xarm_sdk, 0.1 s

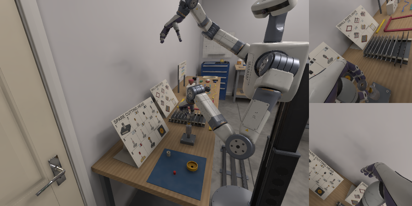R 564 3 648, 0 0 -100, 100 0 0, 96, tips 15 -12 123, 21 106 124, 4 106 125, -13 107 122, -28 104 102. L 429 78 198, -11 -13 -98, -76 65 0, 23, tips 15 -27 124, 24 -64 126, 7 -64 125, -10 -42 56, -22 -42 51. Camera 293 946 630, 37 -85 -37, -93 -37 -5
right.set_servo_cartesian([564.2, 3.4, 647.9, -180.0, 0.0, 90.0])
right.set_gripper_position(850)
right.move_thumb(14.9, -12.0, 123.1)
right.move_index(21.1, 105.6, 124.2)
right.move_middle(3.9, 106.3, 125.3)
right.move_ring(-12.6, 106.7, 121.6)
right.move_little(-28.1, 104.4, 102.2)
left.set_servo_cartesian([428.6, 78.0, 198.2, -179.9, -10.0, -130.3])
left.set_gripper_position(201)
left.move_thumb(15.3, -26.6, 124.4)
left.move_index(24.1, -64.2, 125.8)
left.move_middle(6.6, -64.3, 124.8)
left.move_ring(-9.9, -42.2, 56.1)
left.move_little(-21.7, -41.8, 51.0)

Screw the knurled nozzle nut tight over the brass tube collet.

right.set_servo_cartesian([564.3, 3.2, 647.9, -180.0, 0.0, 90.0])
left.set_servo_cartesian([428.6, 78.0, 192.2, -180.0, -10.0, -130.2])
left.set_gripper_position(69)
left.move_thumb(15.8, -39.3, 121.5)
left.move_index(22.7, -57.0, 123.9)
left.move_middle(6.5, -59.6, 123.2)
left.move_ring(-10.0, -42.1, 56.2)
left.move_little(-21.4, -41.8, 51.0)
